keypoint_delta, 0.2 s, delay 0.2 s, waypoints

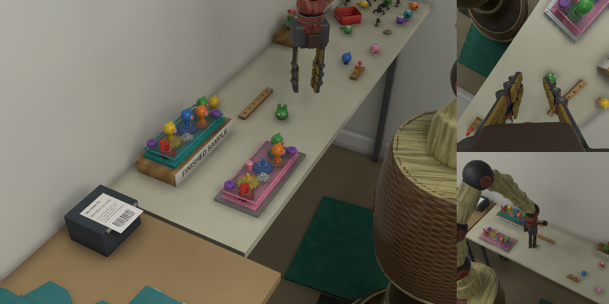R 188 805 1305, 0 100 -1, -98 0 -17, 41. Base. Camera 931, -1 62 78, 100 2 0

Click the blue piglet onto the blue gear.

R522504546499499490506500510 B500501500
